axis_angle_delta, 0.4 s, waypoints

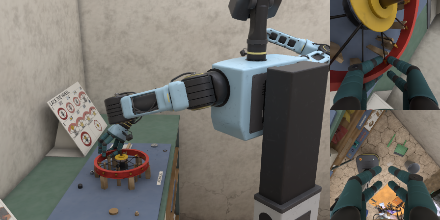R 332 -341 333, 0 0 -100, 1 -100 0, 13, tips 19 -14 131, 19 15 131, -19 15 131, -19 -14 131. L 534 333 87, 7 64 -77, -3 77 64, 8, tips 18 12 131, 19 -12 131, -19 -12 131, -19 12 131. Base. Camera -687 904 683, 77 -56 -30, -59 -81 -2

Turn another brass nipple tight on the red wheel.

right position: 0.0 0.1 0.0; gripper: 1.3; thumb: 0.0 0.1 0.0; index: 0.0 0.0 0.0; middle: 0.0 -0.1 0.0
left position: 0.0 0.0 -0.2; rotation: 0.91 0.34 -0.23 4.0; gripper: 0.0; thumb: 0.0 -0.3 -0.2; index: 0.0 0.3 -0.1; middle: 0.0 0.5 -0.1; ring: 0.0 -0.6 -0.2
